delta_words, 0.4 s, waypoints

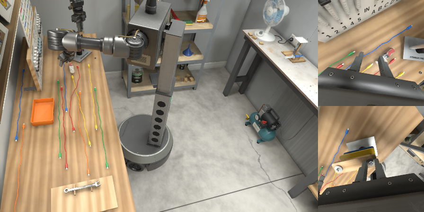R -479 986 1653, 0 100 0, 40 0 92, 22. L -535 1076 1340, -41 88 22, 47 0 88, 43. Base. Camera 2050, 9 73 68, 99 -12 0

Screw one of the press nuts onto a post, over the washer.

R right 1 ccw 14 close 2 L down 1 near 1 tipaway 1 B500500500
